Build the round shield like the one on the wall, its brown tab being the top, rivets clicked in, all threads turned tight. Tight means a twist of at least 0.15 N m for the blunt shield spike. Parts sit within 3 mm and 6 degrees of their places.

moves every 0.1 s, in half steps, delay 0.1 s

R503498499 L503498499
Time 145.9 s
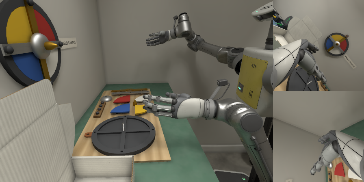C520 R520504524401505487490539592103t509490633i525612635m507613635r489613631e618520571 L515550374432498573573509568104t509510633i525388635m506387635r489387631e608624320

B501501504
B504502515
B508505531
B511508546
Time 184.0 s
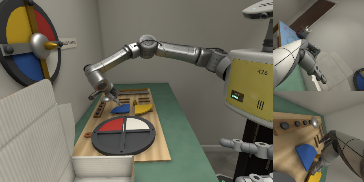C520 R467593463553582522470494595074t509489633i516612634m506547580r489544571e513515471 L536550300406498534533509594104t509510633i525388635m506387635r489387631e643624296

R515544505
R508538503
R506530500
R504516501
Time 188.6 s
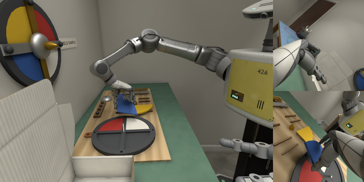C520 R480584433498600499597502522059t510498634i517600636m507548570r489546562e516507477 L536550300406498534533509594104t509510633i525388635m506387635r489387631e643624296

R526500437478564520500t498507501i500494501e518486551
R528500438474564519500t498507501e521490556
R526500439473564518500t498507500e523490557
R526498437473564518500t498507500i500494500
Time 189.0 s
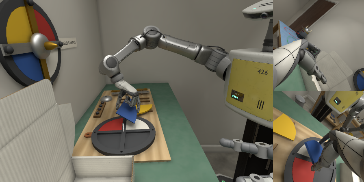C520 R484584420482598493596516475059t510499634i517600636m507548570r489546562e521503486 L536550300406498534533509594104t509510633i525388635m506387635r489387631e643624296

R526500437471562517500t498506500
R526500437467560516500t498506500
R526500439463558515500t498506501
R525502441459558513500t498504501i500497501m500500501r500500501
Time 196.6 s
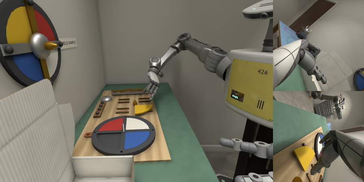C520 R511587467446582479529495405071t509490633i516608636m507547580r489543571e590514550 L536550300406498534533509594104t509510633i525388635m506387635r489387631e643624296

hold
hold
R491516495
R480532491498500499500
R472546490
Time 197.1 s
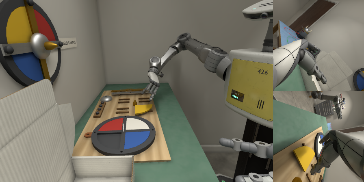C520 R511588466446582479529495405071t509490633i516608636m507547580r489543571e588514550 L536550300406498534533509594104t509510633i525388635m506387635r489387631e643624296

R474550491
R482548492
R489542494
R497536497
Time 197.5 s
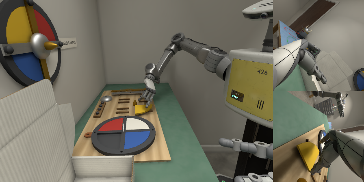C520 R505598464447582478530494405071t509490633i516608636m507547580r489543571e578514547 L536550300406498534533509594104t509510633i525388635m506387635r489387631e643624296

R503528499
R503516499
Re497510503
hold
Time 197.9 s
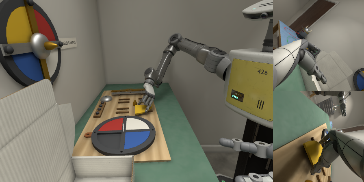C520 R504604464447582478529494405071t509490633i516608636m507547580r489543571e573514546 L536550300406498534533509594104t509510633i525388635m506387635r489387631e643624296

Rt501505501i500501500
R502496501t501508501i500498500
hold
Rt501505500i500497500
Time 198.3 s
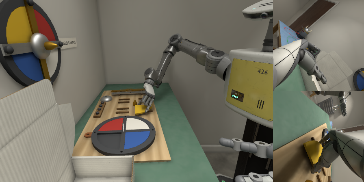C520 R504604464447582479529494405066t509494634i516607636m507547580r489543571e574515547 L536550300406498534533509594104t509510633i525388635m506387635r489387631e643624296

Rt500503501i500497501m500500499
Rt500507501i500493502m500500497r500500497
Rt500506501m500500496
Rt500507501i500492501r500500497
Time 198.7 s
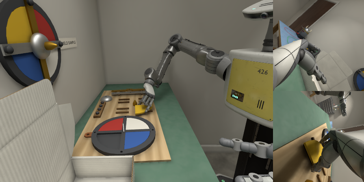C520 R504604464447582479529494405064t510496634i516607636m507547579r489543571e574515547 L536550300406498534533509594104t509510633i525388635m506387635r489387631e643624296

Rt500507501m500500497r500500497
Rt500507501m500500497r500500497
Rt500508501m500500497r500500497
R503496499t500508501m500500497r500501497
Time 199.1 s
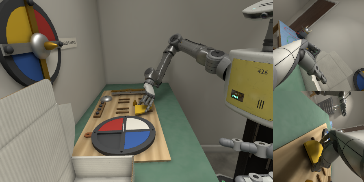C520 R504604464447582479529494405062t510497634i516605636m507547575r489543566e574515547 L536550300406498534533509594104t509510633i525388635m506387635r489387631e643624296

R503482499t500507501m500500497
R503468499500498500500t499507501m500500497r500501498
R501464498504494501500t499507501m500501498r500501498
R501468498510488501500t499507501i500494501r500501499
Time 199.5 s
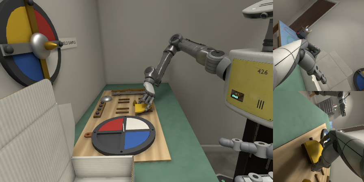C520 R504601464447582478530494405061t510498634i516604636m507547571r489544563e575514547 L536550300406498534533509594104t509510633i525388635m506387635r489387631e643624296

R501470496520476503500t499507501r500501499
R503466499529464502500t499507500i500493501
R501460498539454503500t499506500
R499456497545448505500t499506500
